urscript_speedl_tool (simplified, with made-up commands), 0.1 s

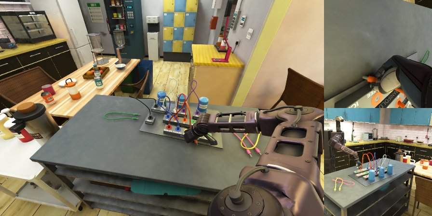R 171 564 440, 42 79 45, -87 49 -5, 9, tips 13 24 104, 13 55 106, 5 37 62, -8 34 55, -18 33 50. Base. Head -37 38. Camera 594, 0 62 79, 100 0 0

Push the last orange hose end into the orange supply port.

speedl(in_tool([0.000, 0.014, 0.010, 0.00, 0.00, 0.00]), a=5)
rq_move(241)
set_thumb([0.001, 0.023, 0.000])
set_index([0.001, -0.028, 0.000])
set_middle([0.000, 0.000, 0.000])
set_ring([0.000, 0.000, 0.000])
set_little([0.000, 0.000, 0.000])
set_base([0.000, 0.000, 0.00])
set_head([0.00, 0.00])
